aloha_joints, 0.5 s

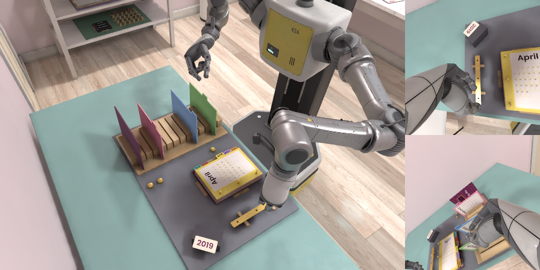R joints 141 54 -120 128 -124 39 16, 553 -8 215, 37 82 -44, 75 -54 -38, 0, tips 17 38 134, 17 63 135, 7 47 80, -11 44 71. L joints 65 69 -46 92 86 -104 61, 634 401 94, -51 -23 -83, -75 -36 56, 32, tips 15 -27 134, 25 -75 135, 7 -75 135, -11 -44 71. Torso joints 520. Base. Camera 1092 633 853, -43 -51 -75, -77 64 1
[1.138, 1.197, -0.795, 1.607, 1.503, -1.807, 1.061, 0.31, 0.015, -0.027, 0.134, 0.025, -0.075, 0.135, 0.007, -0.075, 0.135, -0.011, -0.044, 0.071, 2.463, 0.941, -2.098, 2.226, -2.162, 0.674, 0.277, 0.00, 0.017, 0.038, 0.134, 0.017, 0.063, 0.135, 0.007, 0.047, 0.080, -0.011, 0.044, 0.071, 0.520, 0.000, 0.000, 0.000]

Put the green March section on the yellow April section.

[1.139, 1.197, -0.796, 1.605, 1.502, -1.807, 1.059, 0.31, 0.014, -0.026, 0.134, 0.025, -0.075, 0.135, 0.007, -0.075, 0.135, -0.011, -0.044, 0.071, 2.471, 1.115, -2.254, 2.228, -2.279, 0.436, -0.277, 0.00, 0.016, 0.039, 0.134, 0.017, 0.063, 0.135, 0.007, 0.047, 0.080, -0.011, 0.044, 0.071, 0.519, 0.000, 0.000, 0.000]
